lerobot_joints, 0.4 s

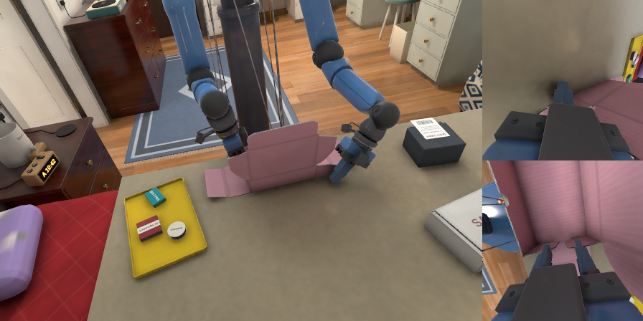R joints -9 18 92 13 -107 -80, 529 -98 89, 1 21 -98, 100 5 2, 47. L joints 9 28 60 39 -85 -16, 621 163 39, 16 -61 -77, -12 -79 60, 0. Torso joints 617. Base. Camera 1227 -103 716, -75 0 -66, 12 98 -14
{"right_j1.pos": -9.0, "right_j2.pos": 17.6, "right_j3.pos": 92.3, "right_j4.pos": 12.5, "right_j5.pos": -107.2, "right_j6.pos": -79.8, "right_grip.pos": 50, "left_j1.pos": 9.4, "left_j2.pos": 27.6, "left_j3.pos": 59.6, "left_j4.pos": 39.3, "left_j5.pos": -84.7, "left_j6.pos": -15.7, "left_grip.pos": 0, "t1.pos": 616.8, "forward.pos": 0.0, "left.pos": 0.0, "turn_left.pos": 0.0}

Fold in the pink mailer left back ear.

{"right_j1.pos": -8.9, "right_j2.pos": 18.1, "right_j3.pos": 88.4, "right_j4.pos": 12.4, "right_j5.pos": -105.1, "right_j6.pos": -80.5, "right_grip.pos": 52, "left_j1.pos": 6.7, "left_j2.pos": 12.6, "left_j3.pos": 84.0, "left_j4.pos": 32.4, "left_j5.pos": -85.9, "left_j6.pos": -8.9, "left_grip.pos": 0, "t1.pos": 615.5, "forward.pos": -0.2, "left.pos": -0.1, "turn_left.pos": 0.0}
